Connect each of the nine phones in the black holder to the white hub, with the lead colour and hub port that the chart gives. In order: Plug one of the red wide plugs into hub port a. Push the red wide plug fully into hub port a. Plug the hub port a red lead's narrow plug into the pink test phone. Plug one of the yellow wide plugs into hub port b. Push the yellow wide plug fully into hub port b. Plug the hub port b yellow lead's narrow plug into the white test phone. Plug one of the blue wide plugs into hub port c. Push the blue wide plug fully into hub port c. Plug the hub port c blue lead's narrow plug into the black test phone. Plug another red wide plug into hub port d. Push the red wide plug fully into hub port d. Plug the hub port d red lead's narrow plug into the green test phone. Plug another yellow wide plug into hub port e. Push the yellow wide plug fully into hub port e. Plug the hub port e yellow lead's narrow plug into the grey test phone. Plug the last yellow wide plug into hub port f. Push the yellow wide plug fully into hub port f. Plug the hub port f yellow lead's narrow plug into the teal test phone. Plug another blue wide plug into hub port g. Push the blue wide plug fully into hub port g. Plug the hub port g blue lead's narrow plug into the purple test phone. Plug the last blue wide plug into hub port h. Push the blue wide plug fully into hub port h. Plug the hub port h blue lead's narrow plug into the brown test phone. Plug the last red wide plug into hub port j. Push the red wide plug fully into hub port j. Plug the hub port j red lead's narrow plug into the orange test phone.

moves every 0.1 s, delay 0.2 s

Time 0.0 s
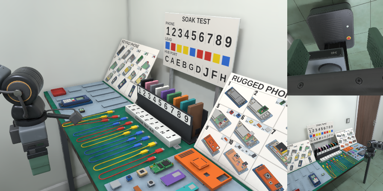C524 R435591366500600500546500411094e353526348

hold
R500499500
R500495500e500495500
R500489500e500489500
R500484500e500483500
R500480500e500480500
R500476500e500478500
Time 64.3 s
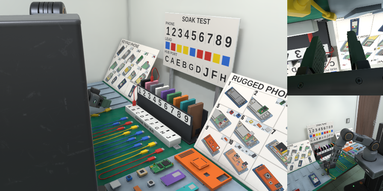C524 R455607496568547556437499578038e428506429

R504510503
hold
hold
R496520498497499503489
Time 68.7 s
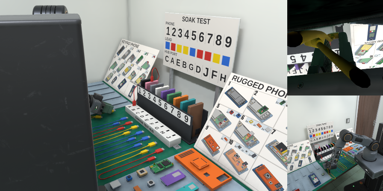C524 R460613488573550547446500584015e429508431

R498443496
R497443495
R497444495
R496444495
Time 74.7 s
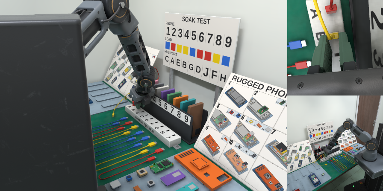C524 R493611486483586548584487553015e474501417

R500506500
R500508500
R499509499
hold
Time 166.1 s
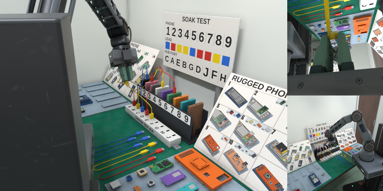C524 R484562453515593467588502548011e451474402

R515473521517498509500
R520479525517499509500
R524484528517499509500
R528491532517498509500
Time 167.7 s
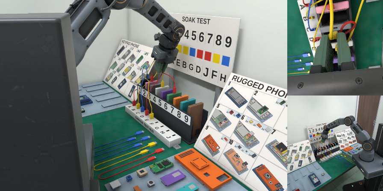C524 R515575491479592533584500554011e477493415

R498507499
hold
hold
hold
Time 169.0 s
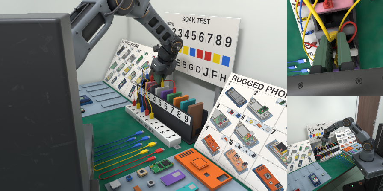C524 R515583491479592533584500554011e478495417

R502512500
R501513500
R499512499
hold
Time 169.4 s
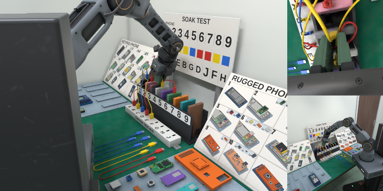C524 R515584491478592534584500554011e479496417

R499510499
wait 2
R501510500497500499500
R502510500495500499500
R500510498495501498500
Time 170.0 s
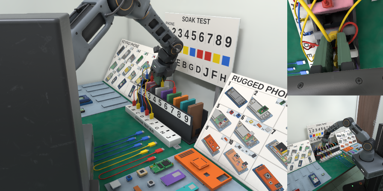C524 R515584491479592534584499554011e479496417

R498511495495501497500
R499511496
R500512498
R501512499
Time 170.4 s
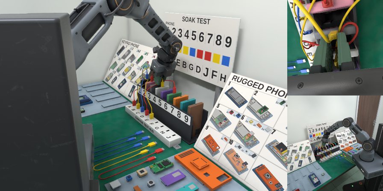C524 R515584490482593531584498554011e478496417

hold
hold
hold
R500507499
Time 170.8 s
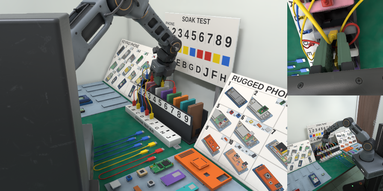C524 R515584491482593531584499554011e478496418

R500503499
R500500499
R500498499
R500497499
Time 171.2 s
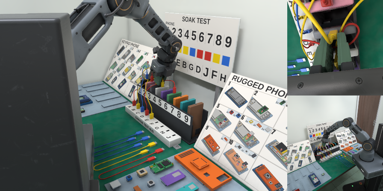C524 R515584491482594530584499554011e478496418

hold
hold
R500503499
R500509499
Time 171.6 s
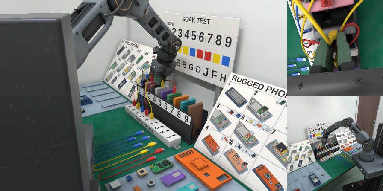C524 R515584491482594529584500554011e478496418

R500510499
hold
hold
R500506499
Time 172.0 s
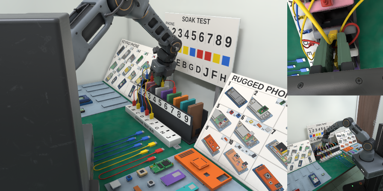C524 R515584491482593531584499554011e478496418

R500503499498500500510
R500502499498500500509
hold
hold
R500498500
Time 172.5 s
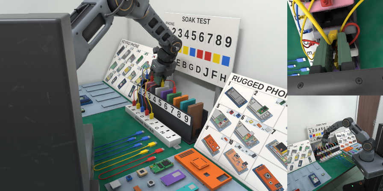C524 R515585490481594529584500554021e478496418

R502488498
R503476495500500500512
R504461493
R504451492
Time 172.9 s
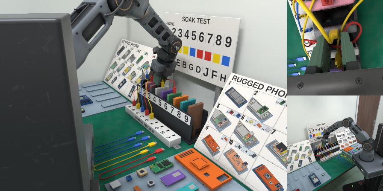C524 R516582490482594529584500554020e478494416

R502446492
R497448492
R485454493
R471462495
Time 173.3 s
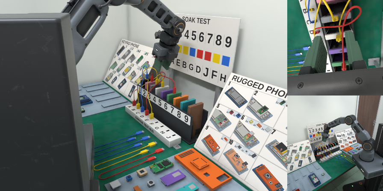C524 R516559486482594529584500554032e473486410

R457476498
R449488500
R446496502
R446499502
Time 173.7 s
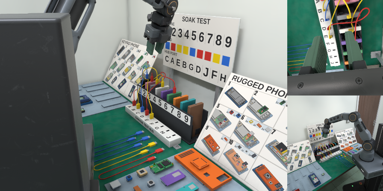C524 R500547485482594529584500554032e463478403

R446502502
R447502502
R456502502
R469501501
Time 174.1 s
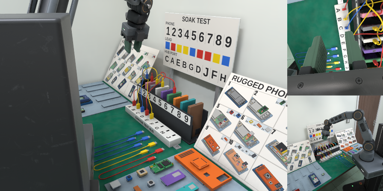C524 R480548485482594529584500554032e453473398

R484501500
hold
hold
hold
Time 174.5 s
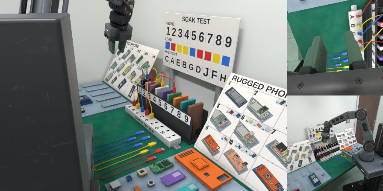C524 R469548485482594529584500554032e450472396

hold
B499500499
B492500493
R500500500 B478500482
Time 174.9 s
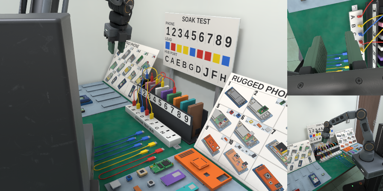C524 R469548485482594529584500554032e450472396

B462501472
R501498497 B450501465
R501499498 B444502460
B444502458
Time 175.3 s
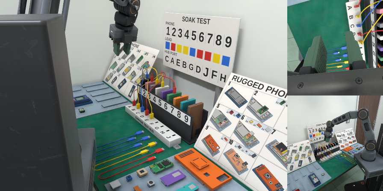C524 R482548468484594530589500546032e455472382

B450501462
B460501471
B474500480
hold
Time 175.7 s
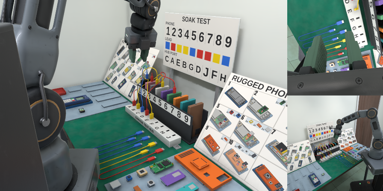C524 R496548444487594532593500537032e461472359

R499501503
hold
hold
hold
